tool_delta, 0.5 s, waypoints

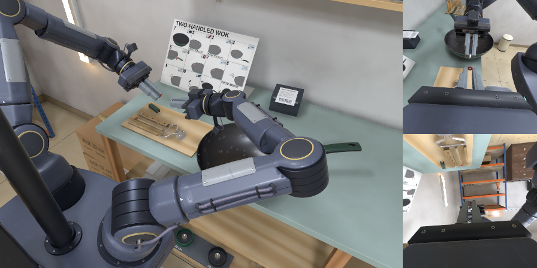R -85 544 754, -82 30 49, -51 0 -86, 8. L -149 538 790, 75 50 -44, -51 1 -86, 11. Base. Camera 746, 0 67 74, 100 0 0

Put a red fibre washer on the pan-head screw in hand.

R500500500500500500499 L509500526500501499498 B500500500
